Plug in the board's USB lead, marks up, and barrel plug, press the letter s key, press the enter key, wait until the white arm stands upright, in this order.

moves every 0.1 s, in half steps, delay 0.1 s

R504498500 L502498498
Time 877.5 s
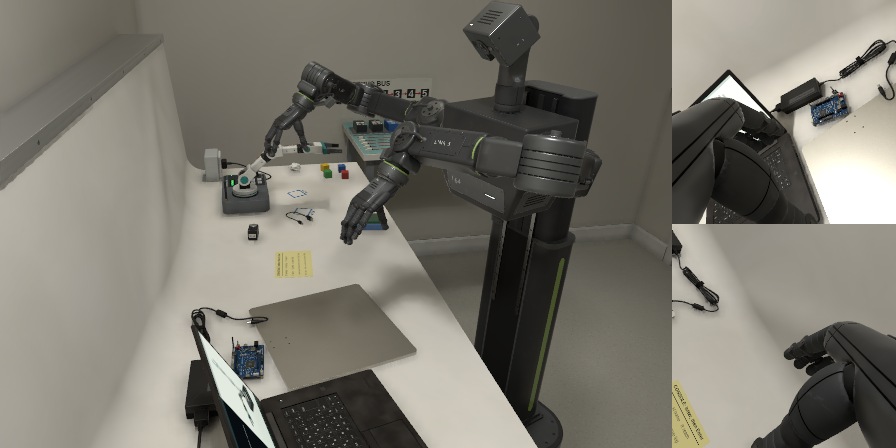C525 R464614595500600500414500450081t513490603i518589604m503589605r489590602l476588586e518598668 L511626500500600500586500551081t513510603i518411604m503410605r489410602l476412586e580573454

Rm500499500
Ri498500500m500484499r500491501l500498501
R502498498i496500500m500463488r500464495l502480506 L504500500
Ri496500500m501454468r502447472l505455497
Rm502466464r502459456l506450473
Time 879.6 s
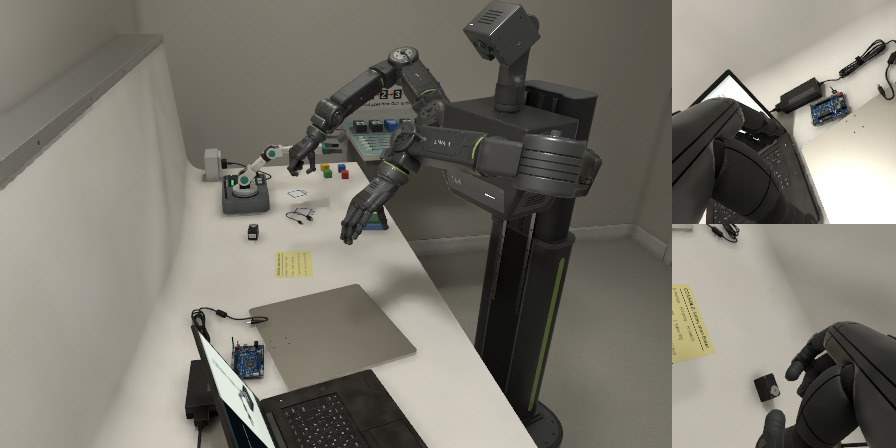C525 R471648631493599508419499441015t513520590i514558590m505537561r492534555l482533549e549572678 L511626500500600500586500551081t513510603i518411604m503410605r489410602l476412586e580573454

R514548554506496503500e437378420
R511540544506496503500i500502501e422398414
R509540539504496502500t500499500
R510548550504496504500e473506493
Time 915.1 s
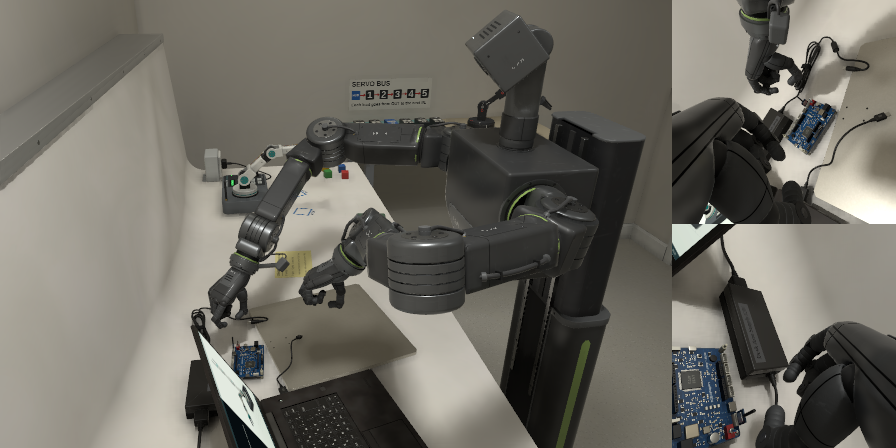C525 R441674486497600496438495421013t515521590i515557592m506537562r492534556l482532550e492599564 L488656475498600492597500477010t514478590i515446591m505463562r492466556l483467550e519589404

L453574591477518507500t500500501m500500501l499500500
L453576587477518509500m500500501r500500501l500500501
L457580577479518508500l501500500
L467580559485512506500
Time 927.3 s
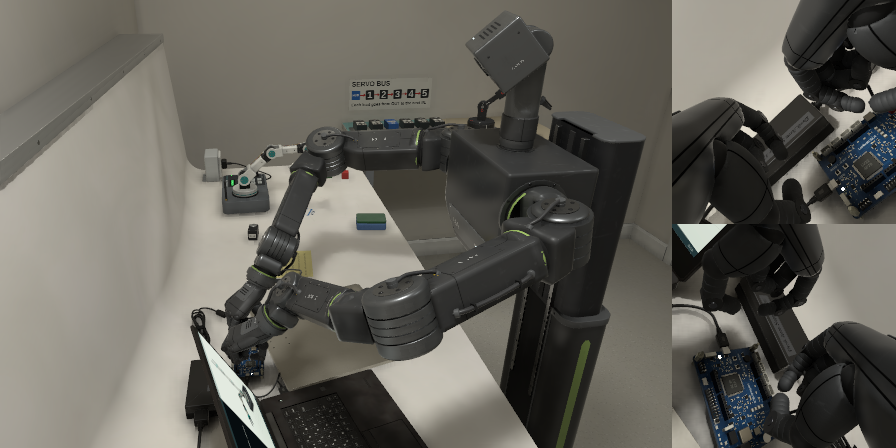C525 R449680484500600500421500438000t514532590i516547592m506537562r492534556l483533550e492604564 L451678463494600505600506499009t515477590i516446592m506464558r491465550l482466545e520607403

R500492532500546500500 L500492516495546493500i499500500r500501503
R500494532500548500500 L502494516495546493500m500499502r500501503l500500502
R500494532502548500500 L502494516495544493500r500500502
R500494532502546500500 L502494516497544494500r500500502l500500501
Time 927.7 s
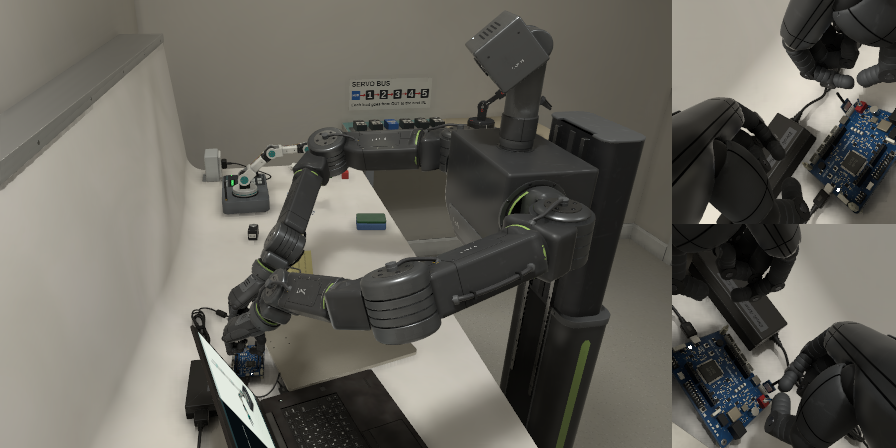C525 R449678490500600499407500463000t514532590i515547592m506537562r492534556l483533550e493606566 L452677465499600503596501471009t515476590i515445591m506463562r491467554l482467549e519602404

R500494532502546500500e498496496 L502494518497544494500
R502496530500546500500e499502494 L502496518497546494500
R502498530500546500500e499502494 L502496518495546495500
R503500529500546500500e497498490 L502494518495546495500
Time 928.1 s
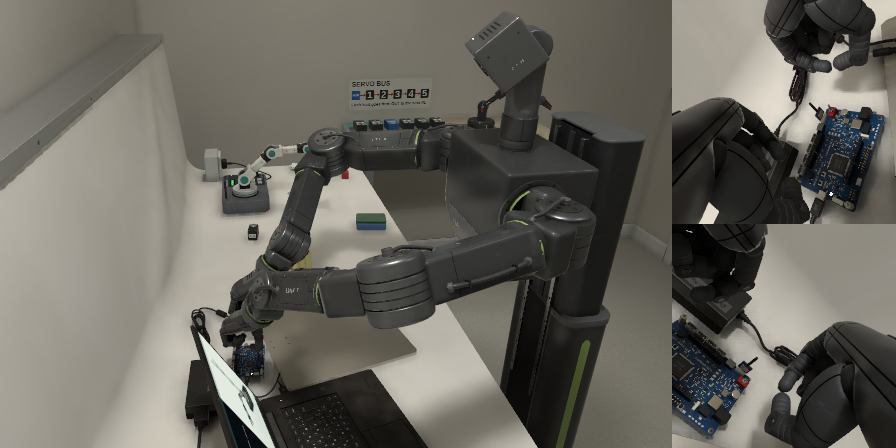C525 R449677495500600499400500491000t514532590i515547592m506537562r492534556l483533550e493606566 L452676468504600500584496446009t515476590i515445591m506463562r491466555l482467550e517599408

R503500529502546500500e494486481 L502494516495544493500
R503500527502546500500e491474471 L504494519497544494500
R503502527502546500500e490464465 L504496517495544493500
R503502527500546500500e490460463 L504496517495546493500
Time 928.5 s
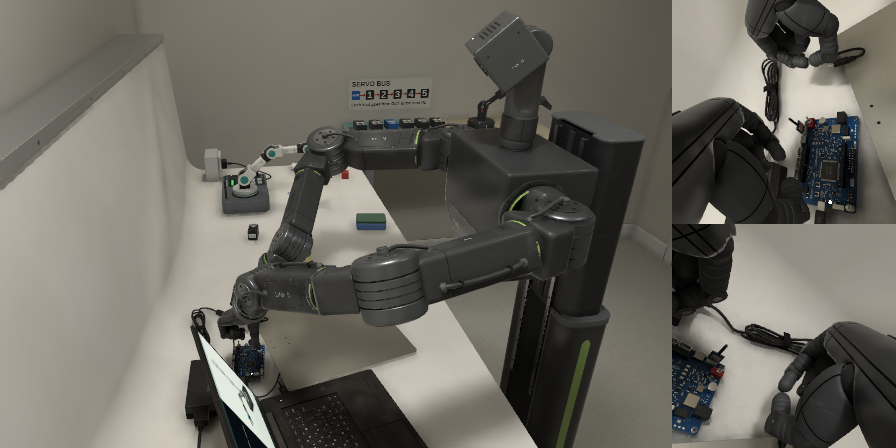C525 R449678500500600500402500520000t514532590i515547592m506537562r492534556l483533550e491602562 L452676472508600496566492425009t515476590i515445591m506463562r491466555l482467550e515603411

R503504525500546500500e493464461 L504498519495546493500
R503504525500546498500e493464455 L502496518497542494500
R503506523502546498500e495468455 L502496516496538496500
R504506521502546498500e496472449 L503496508498524498500
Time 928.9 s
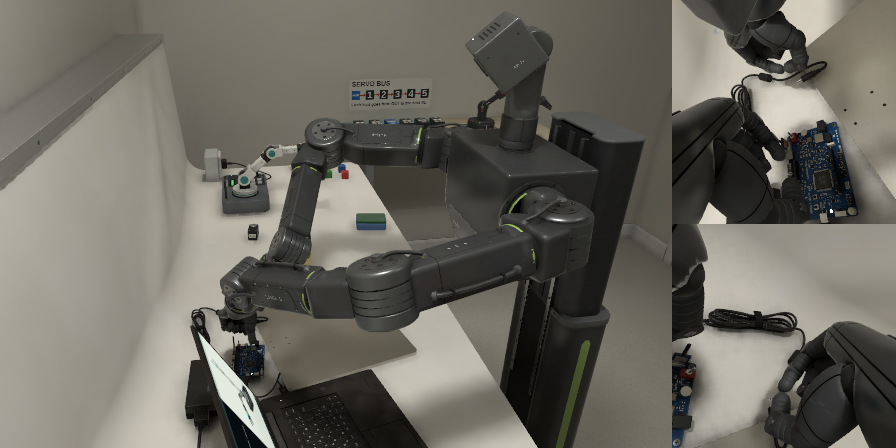C525 R449679505500600499412500547000t514532590i515547592m506537562r492534556l483533550e490595556 L452675474510599491543487411009t515476590i515445591m506463562r491466555l482467550e513608416

R504508519502546500500e498478451 L504498504
R502508518502546500500e498488451
R502510516500546500500e499492456
R504512515500548500500e500506466
